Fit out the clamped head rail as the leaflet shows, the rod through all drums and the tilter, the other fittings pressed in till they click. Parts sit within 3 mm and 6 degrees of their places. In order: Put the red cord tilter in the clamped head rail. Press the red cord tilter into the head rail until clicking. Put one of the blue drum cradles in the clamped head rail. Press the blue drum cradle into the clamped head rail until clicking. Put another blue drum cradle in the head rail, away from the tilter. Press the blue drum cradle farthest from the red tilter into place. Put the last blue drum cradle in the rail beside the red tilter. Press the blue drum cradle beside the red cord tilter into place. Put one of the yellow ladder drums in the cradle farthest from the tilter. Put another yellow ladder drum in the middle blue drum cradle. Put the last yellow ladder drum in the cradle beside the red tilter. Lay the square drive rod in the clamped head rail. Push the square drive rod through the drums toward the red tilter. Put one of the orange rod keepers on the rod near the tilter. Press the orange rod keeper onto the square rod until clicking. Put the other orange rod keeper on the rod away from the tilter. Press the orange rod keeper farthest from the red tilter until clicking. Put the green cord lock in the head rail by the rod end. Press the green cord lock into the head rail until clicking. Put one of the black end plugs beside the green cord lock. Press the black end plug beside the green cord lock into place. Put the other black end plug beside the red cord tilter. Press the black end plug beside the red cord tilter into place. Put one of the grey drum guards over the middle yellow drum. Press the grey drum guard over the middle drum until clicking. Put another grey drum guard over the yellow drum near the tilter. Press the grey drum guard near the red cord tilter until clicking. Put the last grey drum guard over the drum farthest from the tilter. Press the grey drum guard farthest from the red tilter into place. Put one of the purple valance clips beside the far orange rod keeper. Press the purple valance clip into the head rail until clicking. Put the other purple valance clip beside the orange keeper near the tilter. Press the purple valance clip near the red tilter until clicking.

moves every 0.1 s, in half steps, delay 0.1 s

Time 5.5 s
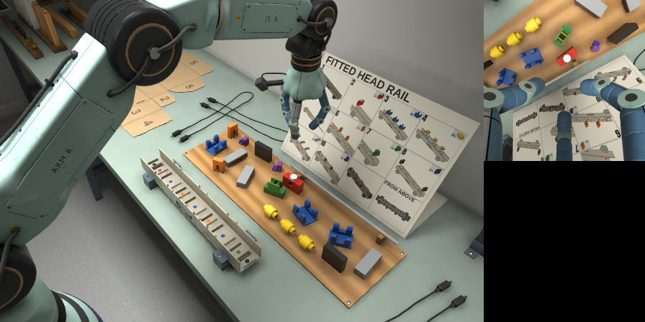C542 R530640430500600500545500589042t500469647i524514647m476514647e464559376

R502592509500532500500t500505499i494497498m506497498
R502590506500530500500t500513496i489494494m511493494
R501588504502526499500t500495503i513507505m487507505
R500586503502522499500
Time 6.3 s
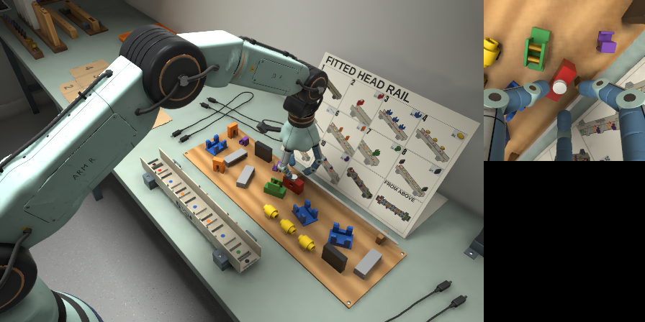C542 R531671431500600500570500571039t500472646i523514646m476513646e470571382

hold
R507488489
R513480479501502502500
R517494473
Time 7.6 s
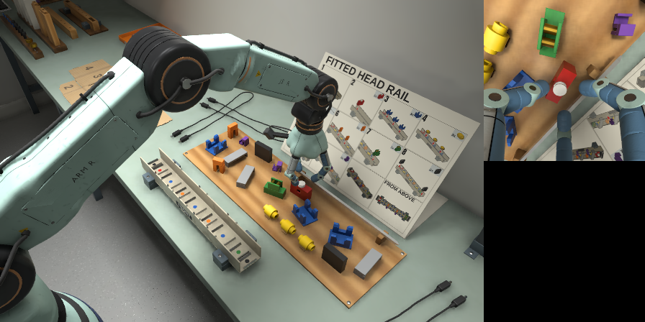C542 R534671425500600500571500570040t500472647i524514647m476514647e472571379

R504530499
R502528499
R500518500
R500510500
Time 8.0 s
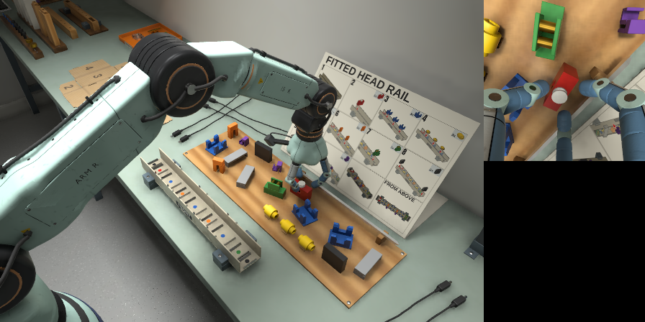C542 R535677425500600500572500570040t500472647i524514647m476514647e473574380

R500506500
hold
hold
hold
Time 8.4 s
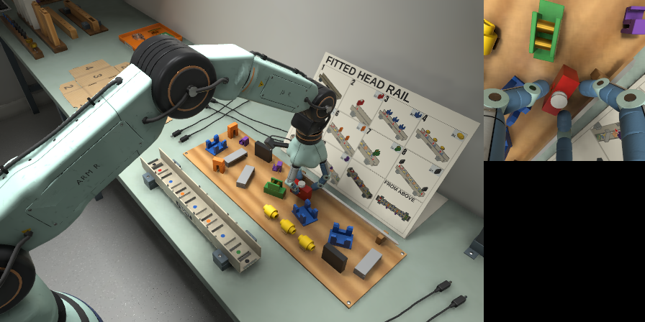C542 R535678425500600500571500570040t500472647i524514647m476514647e473575380

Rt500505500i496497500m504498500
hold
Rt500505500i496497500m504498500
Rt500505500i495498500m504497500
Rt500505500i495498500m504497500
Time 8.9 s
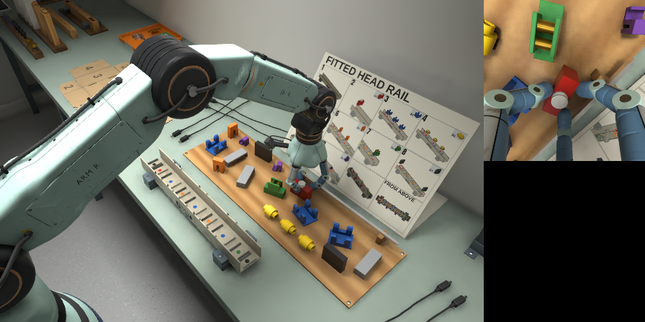C542 R535678425500600500571500570030t500477647i520511647m480512647e473575380

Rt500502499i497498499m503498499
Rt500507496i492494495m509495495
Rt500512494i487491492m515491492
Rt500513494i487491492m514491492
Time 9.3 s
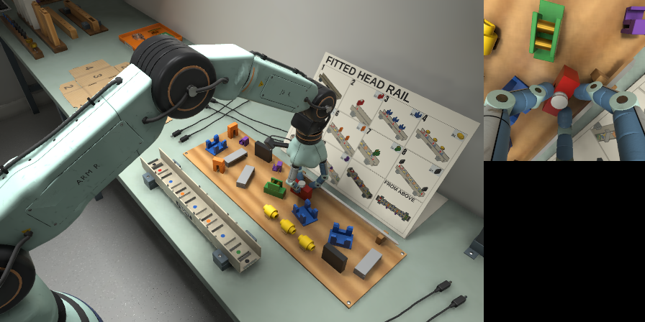C542 R535678425500600500571500570024t500478646i516510646m484511645e473575380

R500496500t500513495i488491494
R500488500
R500476500i492492495
R500468500
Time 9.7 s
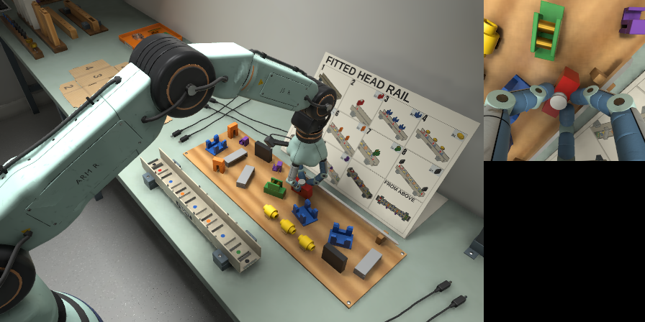C542 R535677425500600500571500570017t500479646i510510644m490510643e473574380

R500464500
R500472500
hold
R500498500
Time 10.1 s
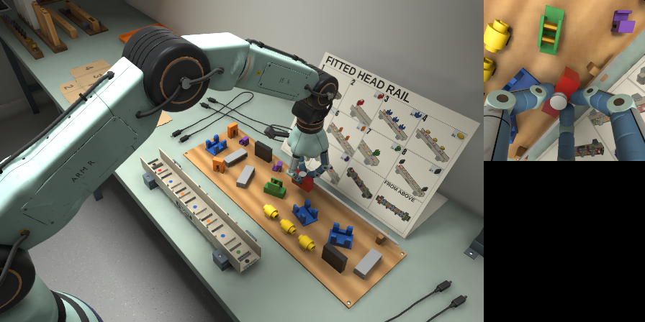C542 R535670425500600500571500570017t500479646i510510643m490510643e471571379

hold
hold
R491474502500494500500
R478450505500486500500
R448448512497478500500
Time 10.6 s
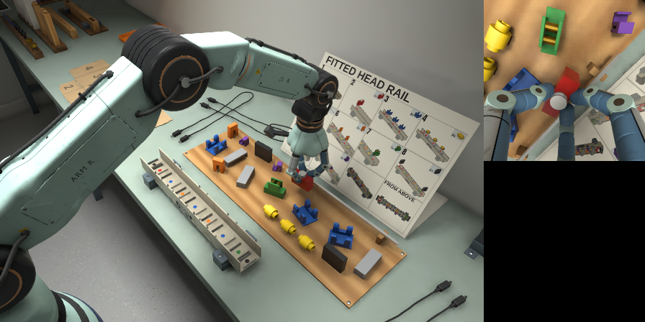C542 R534666426500600500569500572017t500479646i510510643m490510643e469566378

R417462519494468502500
R397480526495458504500
R387492526494450505500
R385498527494446505500
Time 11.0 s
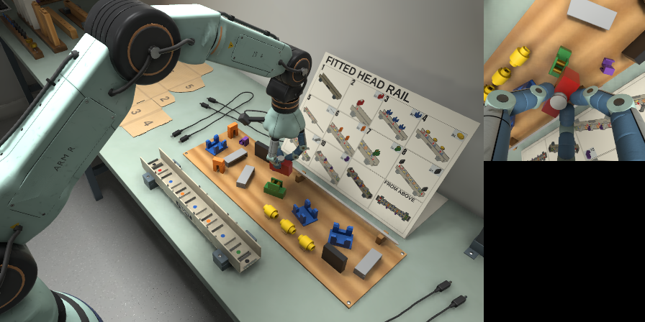C542 R518660429500600497551502586017t500479646i510510643m490510643e460558379

R384500529494444505500
R385500527494442508500
R382500527494440508500
R382502527495440509500
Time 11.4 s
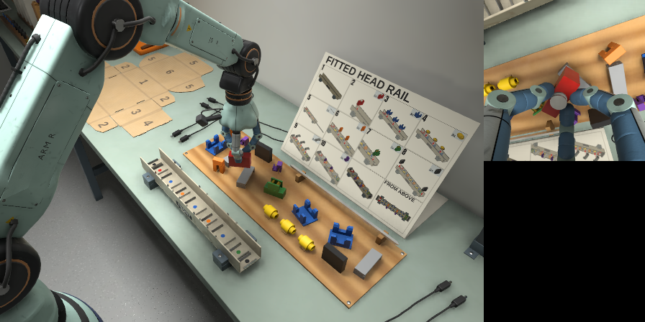C542 R492659435499600492510508599017t500479646i510510643m490510643e448551381

R385500527495442509500
R385500527495444509500
R385500527496448511500
R387502526496454511500
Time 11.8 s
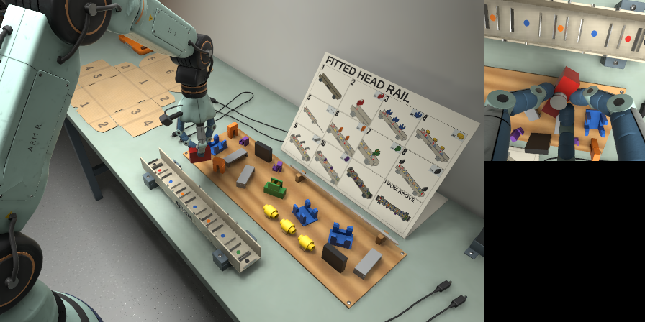C542 R466659440498599487465511593017t500479646i510510643m490510643e437547384

R393504524496460508500
R413508520498472507500
R437512515499482506500
R468508508500492503500
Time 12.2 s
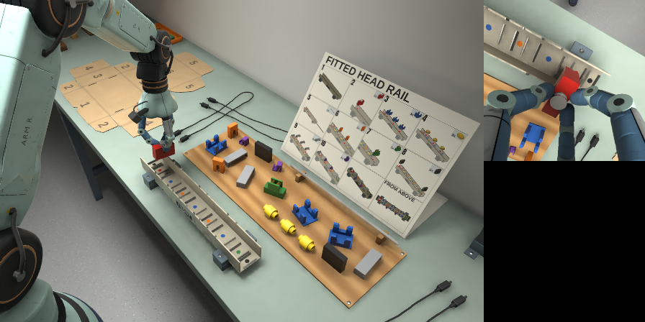C542 R443660445496599484439511578017t500479646i510510643m490510643e429547388

hold
R500500500
hold
R502502499
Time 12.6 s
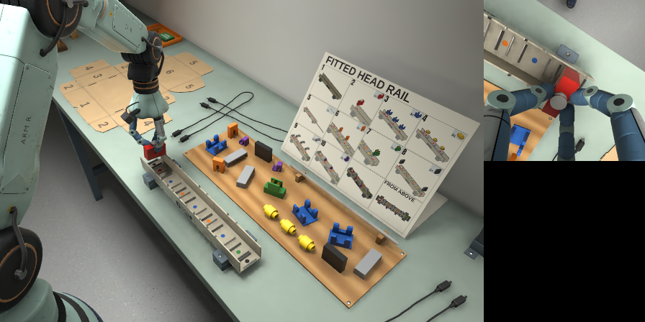C542 R439662446496599483436510576017t500479646i510510643m490510643e427547389

R503506497501500502500
R503512497t500513494i494491495m507491495
R504514499501502502500
R503512500
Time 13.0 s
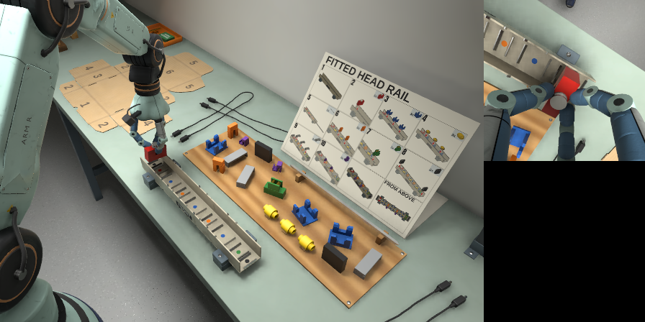C542 R439663446495599484436509576017t500479646i510510643m490510643e428548389

R503510503
R503510503
R501512502502500499500
R499516498503500495500
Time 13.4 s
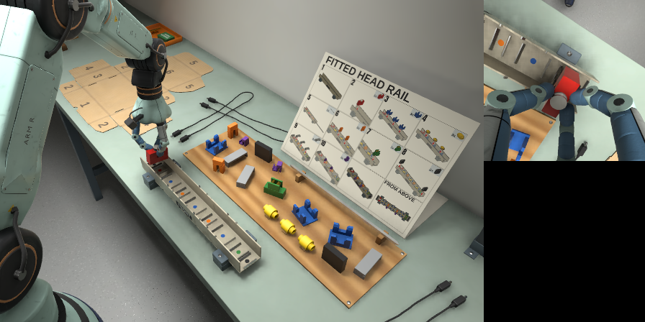C542 R440666446494599484436509576017t500479646i510510643m490510643e428549390

R493530495510500487500i493492495m507492495
R493542495515500480500
R495538497511500485500
R496522498
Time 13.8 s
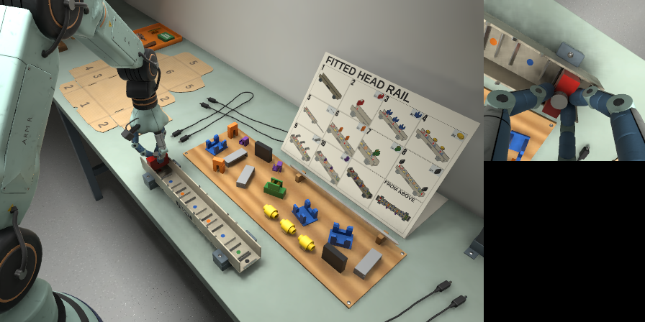C542 R439672446503600491437509577016t500479646i509510643m492510642e426549390

R499510498
hold
hold
Rt500511495i496494497m504494497
Rt500504498i503498501m496498501
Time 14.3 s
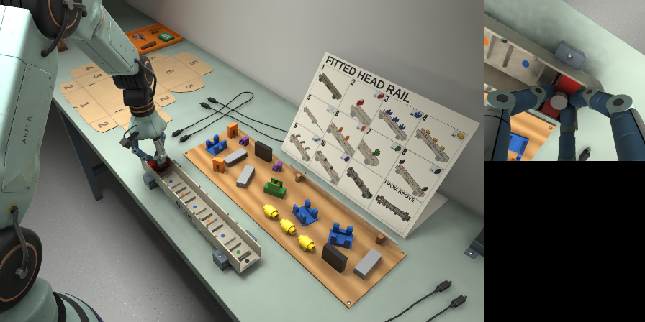C542 R439674446505600493437509578015t500479646i508510643m492510642e426549391

R500504500t500496500i512503503m488503503
Rt500494500i515505504m485505504
Rt500494500i517506504m483505504
Ri519506504m481506505
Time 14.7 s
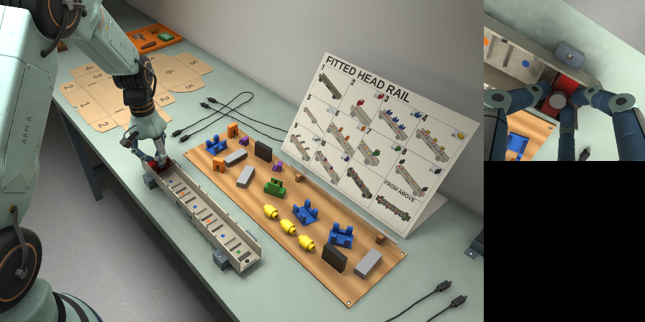C542 R439674446505600493437509578024t500473646i512511643m488511643e426549391

Rt500499500i520506504m480506505
Ri522506505m478506505
R499498498498502501500i523506505m476506505
R499478498498508501500i525506505m475506505
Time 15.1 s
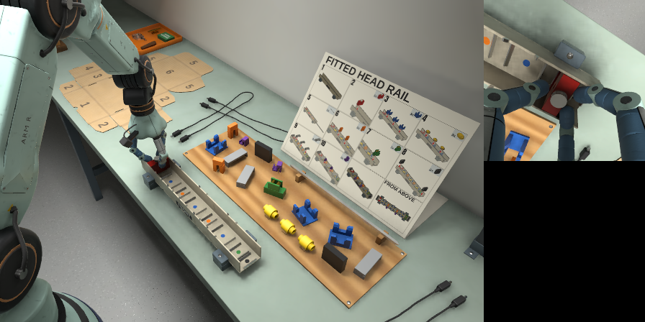C542 R439673446505600494438508578029t500472646i516512643m485512644e426549390

R502470499498530501500i523506505m476506505
R506476501498560501500i520505504
R508488501497580503500i498500500m498501501
R510494502498586504500i488497498m512497498
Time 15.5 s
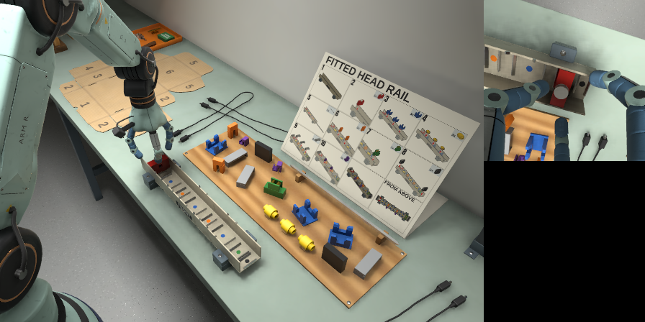C542 R439668445502600492466508594061t500472646i539518649m460518649e426546388

R508498504497586503500i486496498m514496498
R509500505494588502500m511497498
R511500507494588502500
R512498508491586502500
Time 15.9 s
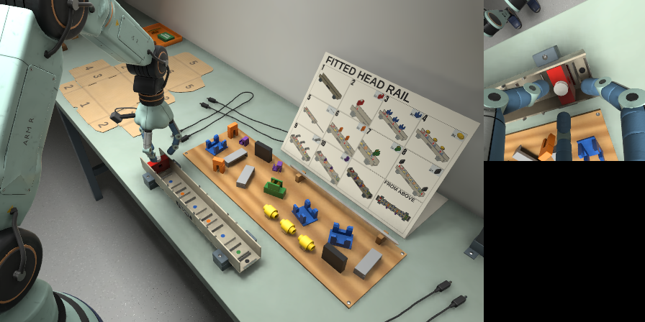C542 R441668447492599490538512592042t500472646i526514647m474514647e430549389

R516502510491578502500
R520510512491562502500i499500500
R519514510493540501500
R511516504497516500500
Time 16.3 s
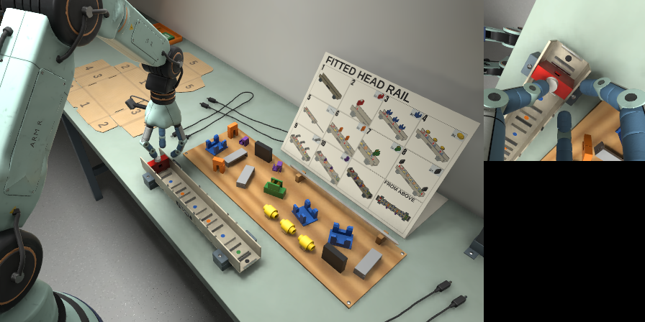C542 R445669449486598489574518565041t500472646i525514647m475514647e433551391

R502516499
R499518498
R500524500
R500530500
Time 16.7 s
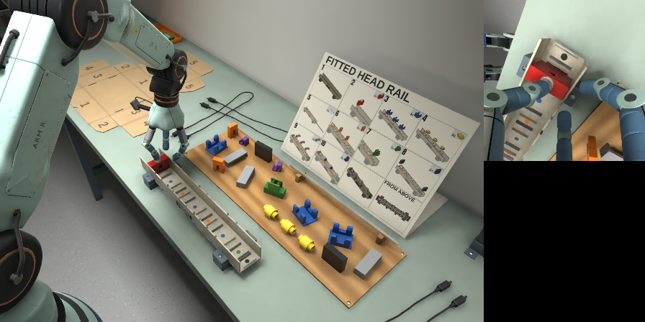C542 R445671449485598489576519562041t500472645i524514647m475514647e434554393

R500534500t500500502
R500538500t500500503
R500538500
Rt500500504
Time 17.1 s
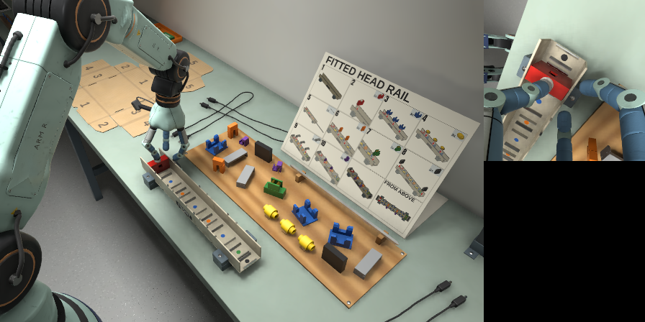C542 R445671449483598488576521561041t500472644i524514647m475514647e435555393

hold
Rt500500504
Rt500500504
R499528498t500489504i508504500m492504500
R499506498t500486504
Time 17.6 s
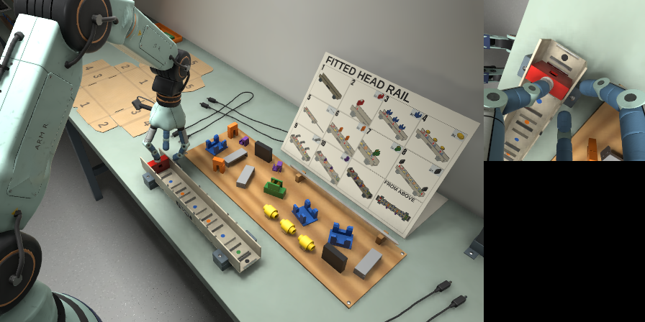C542 R445671449483598487576522561041t500472646i524514647m475514647e435555394

R505488503t500485503
R516474510503498495500t500486502m497502500
R542472525498496501500t500499499
R573484544494492508500t500504498
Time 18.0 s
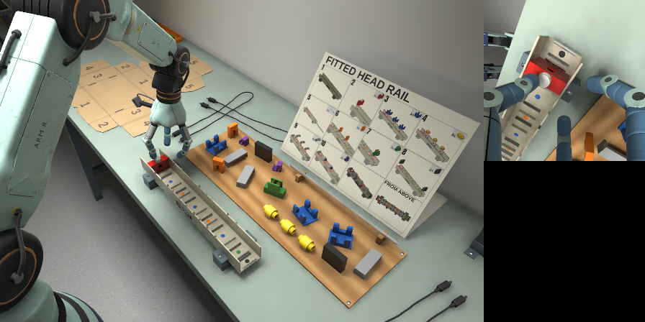C542 R447668450485598488576519562062t500458649i532518647m468518647e435554392

R590498558490488510500t500505498
R592508561489488512500t500503498
R579522549490490510500
R555536532494492508500
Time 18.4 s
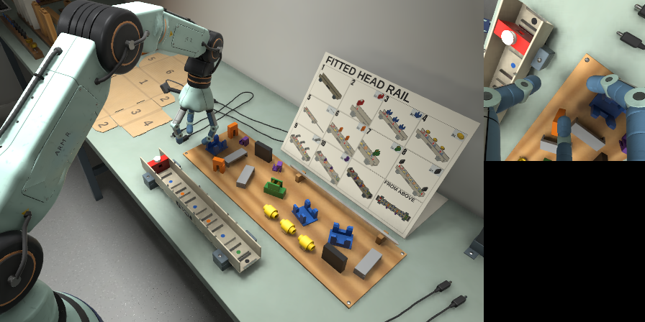C542 R465666461479596480569529566059t500462647i532518647m467519647e444572402

R531534519497496505500
R511516507498498501500
R501504502
R500500500
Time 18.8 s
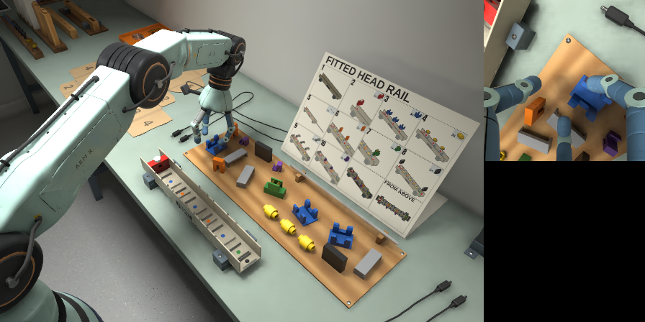C542 R472672466475594475566535567059t500462646i532518647m467519647e450589407

hold
R500506503
R498518504502502499500
R498526504
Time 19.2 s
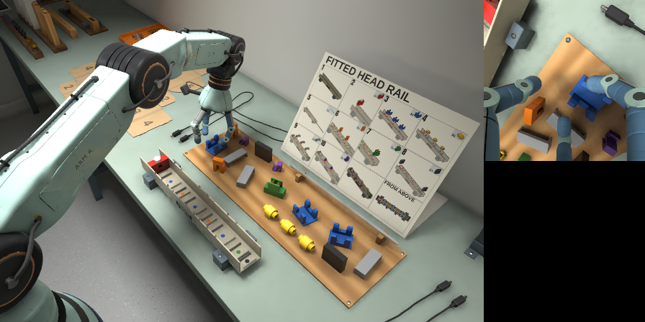C542 R472673466476594475566534567059t500462646i532518647m467519647e450590407

R500526503
R501522502
R500514500
R500508500
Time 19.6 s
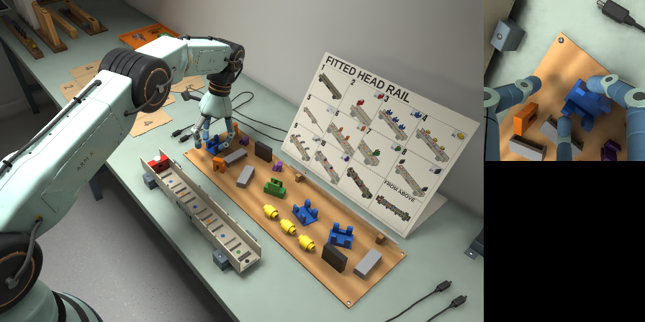C542 R472678467476594476566534567059t500462646i532518647m467519647e450593408

hold
hold
hold
Rt500505500i495497500m505498500
hold
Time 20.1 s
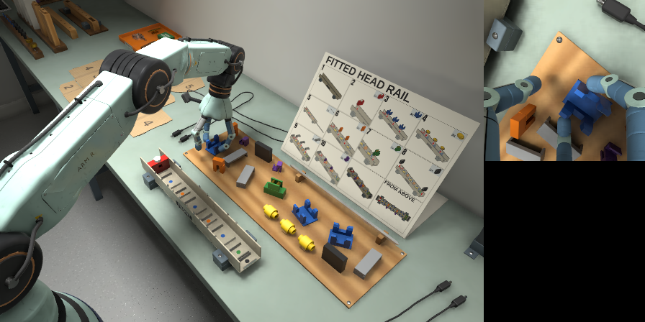C542 R472679467476594476566534567058t500463646i532518647m468518647e450593408

Rt500505500i495497500m505497500
Rt500505500i496498500m504497500
Rt500502500i496498499m503498499
Rt500505498i491496497m508496497
